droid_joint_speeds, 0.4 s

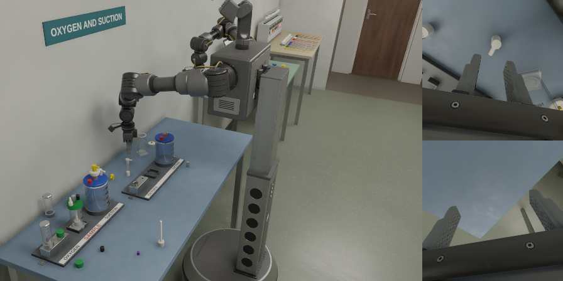R joints 108 53 -119 133 -72 -1 -65, 389 -339 283, 0 0 -100, 78 -63 0, 98. L joints 81 6 -125 65 -54 7 2, 573 132 84, -1 0 -100, 48 -88 0, 33. Torso joints 891. Base. Camera -401 1607 1052, 30 -84 -46, -93 -36 6

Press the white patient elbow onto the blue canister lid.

[0.00, -0.01, 0.00, 0.00, 0.00, 0.00, 0.00, 0.11, -0.13, -0.11, -0.09, -0.35, 0.08, 0.13, -0.21, 0.70, 0.000, 0.000, 0.000, 0.000]
